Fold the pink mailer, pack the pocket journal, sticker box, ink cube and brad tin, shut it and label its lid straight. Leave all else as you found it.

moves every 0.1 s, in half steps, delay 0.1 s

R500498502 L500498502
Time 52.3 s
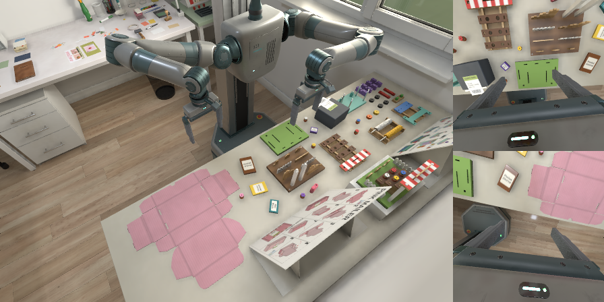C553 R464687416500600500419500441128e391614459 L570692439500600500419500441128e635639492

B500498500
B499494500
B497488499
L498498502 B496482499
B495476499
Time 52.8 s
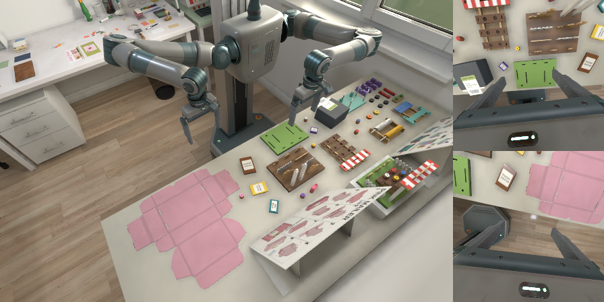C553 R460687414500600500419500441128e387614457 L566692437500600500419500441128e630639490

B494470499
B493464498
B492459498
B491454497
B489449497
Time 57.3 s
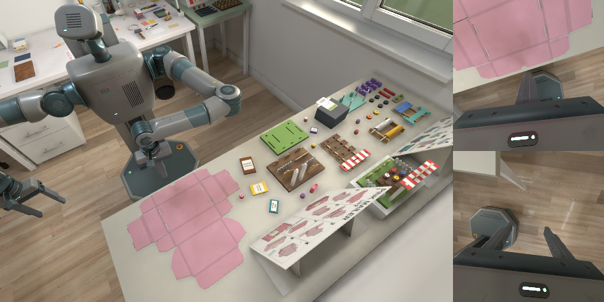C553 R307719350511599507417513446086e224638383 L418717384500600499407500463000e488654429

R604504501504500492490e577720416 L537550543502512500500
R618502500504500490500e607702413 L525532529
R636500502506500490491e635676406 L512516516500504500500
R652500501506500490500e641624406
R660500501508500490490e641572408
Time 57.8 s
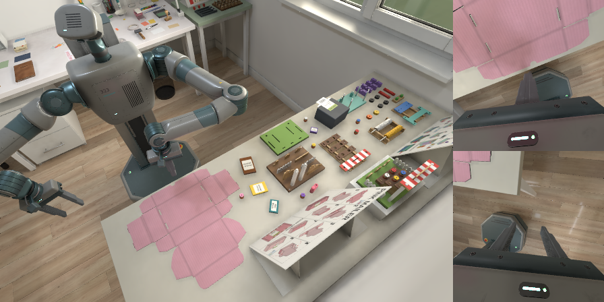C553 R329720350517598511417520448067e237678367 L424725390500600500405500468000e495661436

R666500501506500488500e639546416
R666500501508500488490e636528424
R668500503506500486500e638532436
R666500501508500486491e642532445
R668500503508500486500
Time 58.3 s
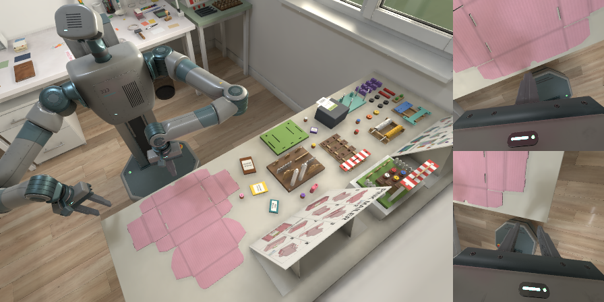C553 R361721349524596516419529449038e265689350 L424725391500600500405500469000e495661437

R666500501508500486490 L500498502
R668500503506500486500
R666500501506500486490
R666502503506500486500
R666502501506502486491
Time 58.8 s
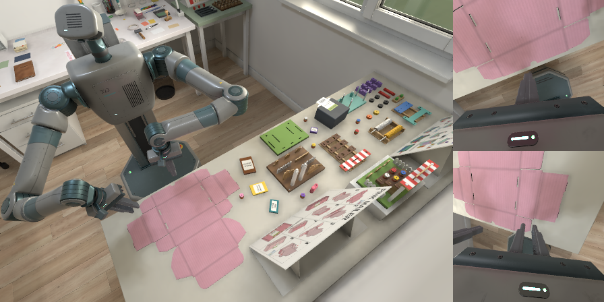C553 R396721349533592522423539450018e299696342 L424725391500600500405500469000e495661436

R666502501508502486500
R668500501508502486490
R666502501508500486500
R652502501506500488500
R606502499
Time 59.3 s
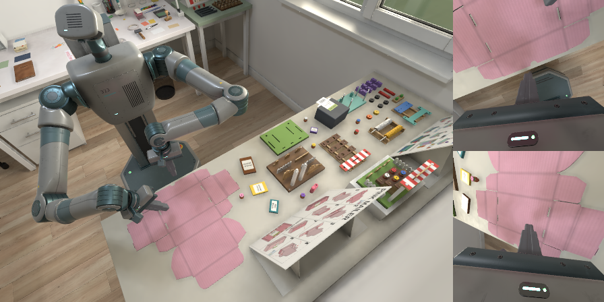C553 R425722349539588526426547453000e320698343 L424725391500600500405500469000e495661436

R558500500500502494500
hold
hold
hold
hold
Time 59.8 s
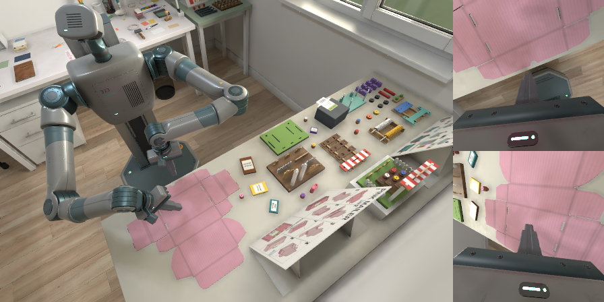C553 R436722349542587527427550453000e331697344 L424725391500600500405500469000e495661436

hold
hold
hold
R498496502 L500496502
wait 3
R500528502 L500524504
R500554502e499536516 L502548504
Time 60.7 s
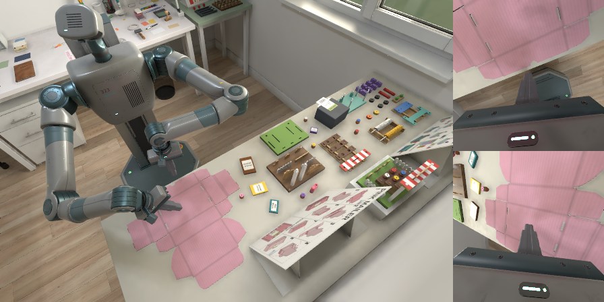C553 R436722349542587527427550453000e331697344 L424725391500600500405500469000e495661437

R500564502e495540518 L502558506
R502556504 L502548502
R500552502 L500534502
R500556504 L500524502
R498546502 L500514502
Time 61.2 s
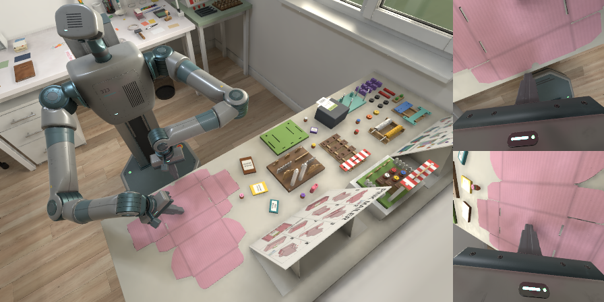C553 R436732349542587527427550453000e330703346 L424733391500600500405500469000e495666437

hold
L500508500
hold
hold
L504504496
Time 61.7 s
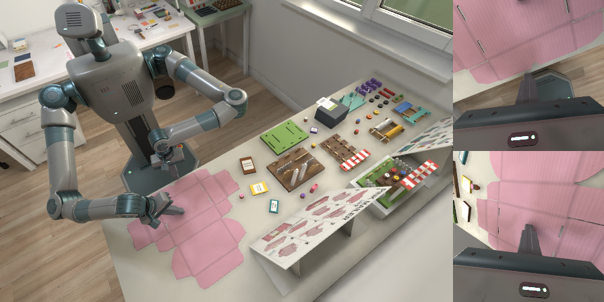C553 R436733349544586527428552453000e329704347 L424734391500600499405500469000e495667437

L508502490
L511500484
L513500482
L510496486
L504490492
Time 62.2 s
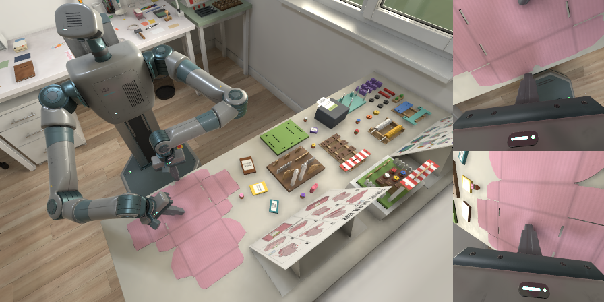C553 R436733349544586527428552454000e329704347 L425734389500600500405500469000e495667437

L506480492
L506468490
L509458484
L509454484
L500468500
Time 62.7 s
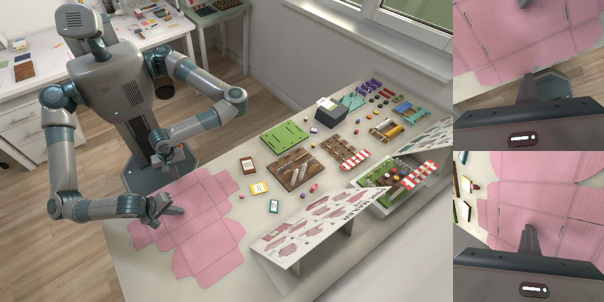C553 R436733349544586527428552454000e329704347 L426729389499600501405500469000e495664437

L489492518
L485524524
L491546516
L502544498
L511526484
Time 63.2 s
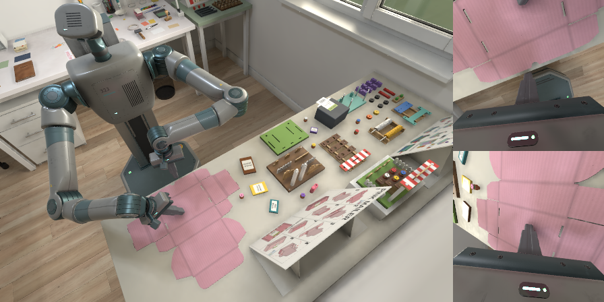C553 R436733349544586527428552454000e329704347 L424731391500600500405500469000e495665437

L513496480
L513472480
L513458478
L519450469
R498538502500502504500 L529452463496496502500
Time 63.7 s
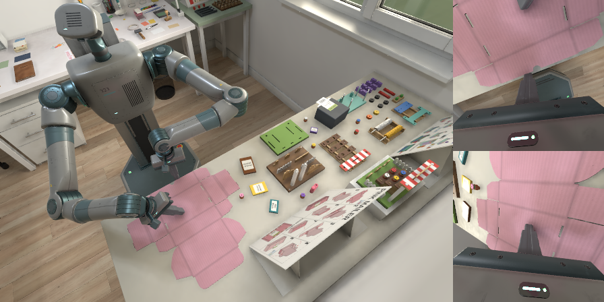C553 R436733349544586527428552453000e329704347 L426730389499600501405500469000e495665437

L537454457490492508500
L549464452485484516500
L557476454481480525500
L561492460481478527500
L557504470485480524500
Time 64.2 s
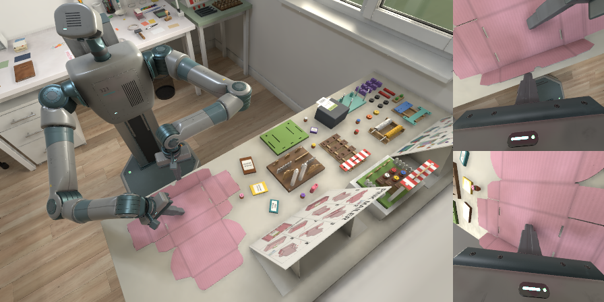C553 R436733349545585527428552454000e328704347 L432721382489599495408488462000e499662442

L549506476487482520500
L541506479489482518500
L543510475491482516500
L547518471494482514500
L547530467496484510500e509522522
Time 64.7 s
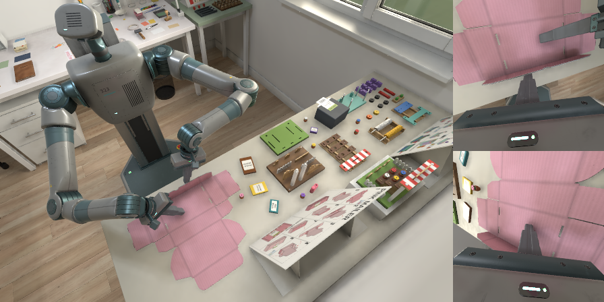C553 R436733349545585527428552454000e328704347 L440722377477596486416472453000e506667454

L537542465498490506500e500520506
L529556473
L519564481
L514560492
L512562494
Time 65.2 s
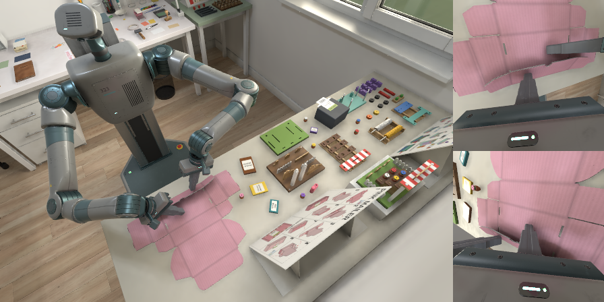C553 R436733349545585526428552454000e328704347 L445727372473595482420467450000e507671456

hold
hold
L508554500
hold
hold
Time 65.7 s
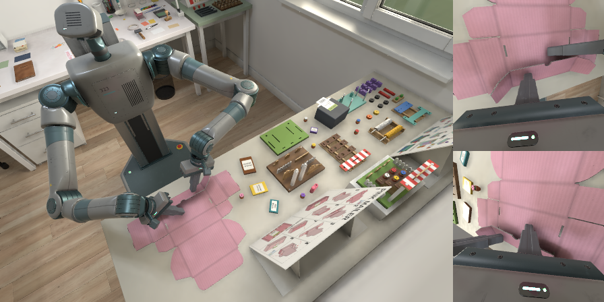C553 R436733349545585526428552454000e328705347 L446729371473594480420467451000e507672457

hold
hold
hold
hold
hold
L500506512
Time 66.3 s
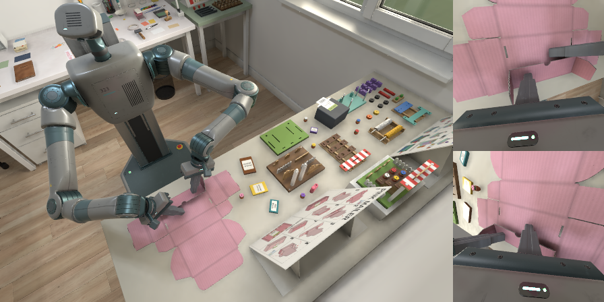C553 R436733349545585527428552454000e328705347 L446730371473594480420467450000e507673457

L497476518
L487454538
L478442561
L471460583
L471490595
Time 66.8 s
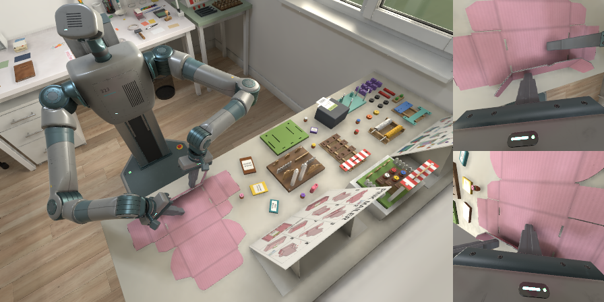C553 R436733349545585527428552454000e328704347 L443723378474595483420469449000e509669459

L491524596
L513546586
L530552565
L539546545
L555530526
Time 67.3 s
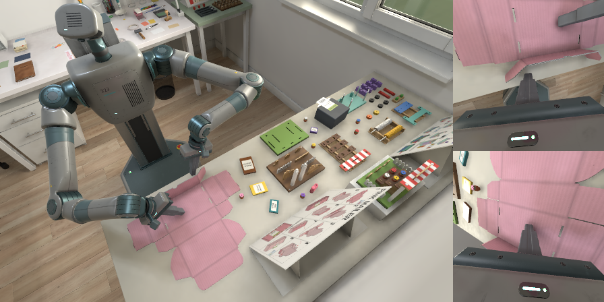C553 R436733349545585527428552454000e328704347 L444729393474595483420469449000e513672470

L570516512
L580506489e511490532
L581502467
L566502442
L548500424
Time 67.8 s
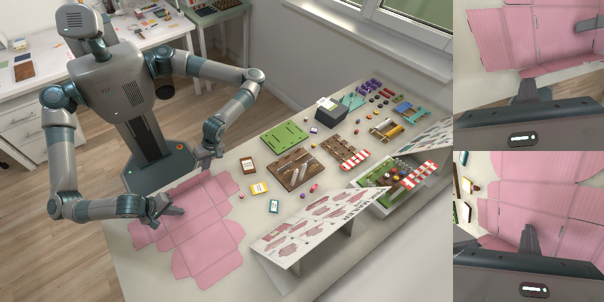C553 R436733349545585527428552454000e328705347 L459731391474595483420469449000e515672478

L517500413
L489500410
L463500419
L444502434
L431502458
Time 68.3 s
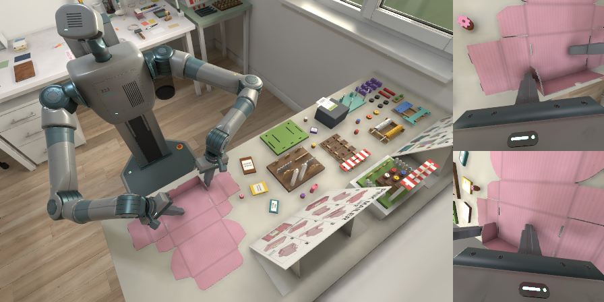C553 R436733349545585527428552454000e328705347 L459731377474595484420469449000e512672467

L427500476
L434500496
L448500506
L488500502
L528502495
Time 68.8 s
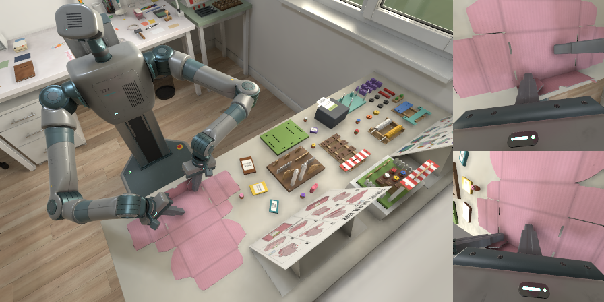C553 R436733349545585527428552454000e328705347 L447731374474595483420469449000e507673458

L564502500
L584500513502500500500
L609492535506500492500e525472547
L630484550511500482500e528460551
L648482559517500471500
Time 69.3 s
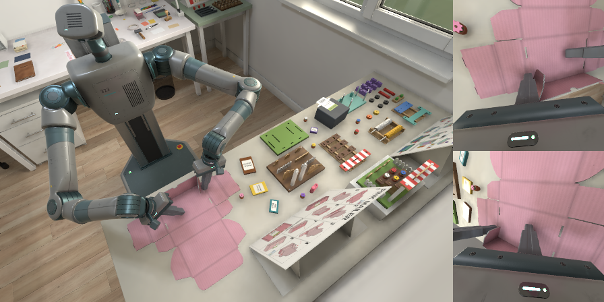C553 R436733349545585527428552454000e328705347 L460731376476596484419471449000e510672463

L652488565521500465500
L648506561523500465500
L632524556521500467500
L593532537517500477500
L551530520510500486500
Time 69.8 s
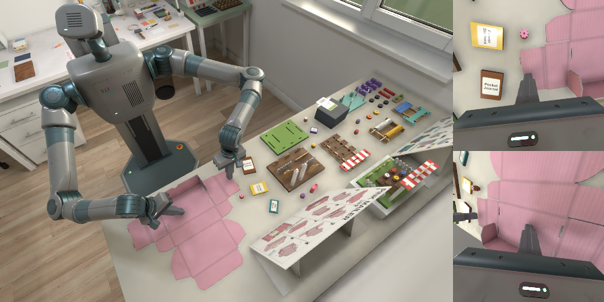C553 R436733349545585527428552454000e328704347 L488731388496600497416495447000e514665471

L514520504
L494510494
L490504492
hold
hold
